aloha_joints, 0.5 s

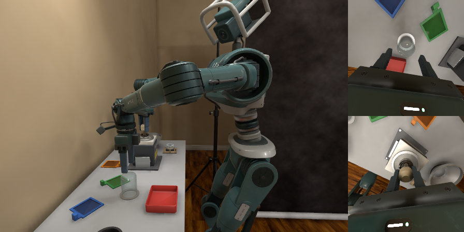R joints 86 13 -92 88 -93 88 -154, 452 1 180, 0 -1 -100, 75 -66 0, 32. L joints 87 55 -104 103 84 -75 51, 449 269 119, 0 1 -100, 3 -100 -1, 72. Torso joints 448. Base. Camera 220 909 425, 9 -98 -19, -100 -9 -1
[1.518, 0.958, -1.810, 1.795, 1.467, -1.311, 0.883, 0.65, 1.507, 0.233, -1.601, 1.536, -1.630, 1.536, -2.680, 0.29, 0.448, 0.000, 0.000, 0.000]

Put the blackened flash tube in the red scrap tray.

[1.520, 0.954, -1.808, 1.798, 1.468, -1.314, 0.890, 0.62, 1.536, 0.239, -1.580, 1.543, -1.604, 1.564, -2.680, 0.22, 0.448, 0.000, 0.000, 0.000]
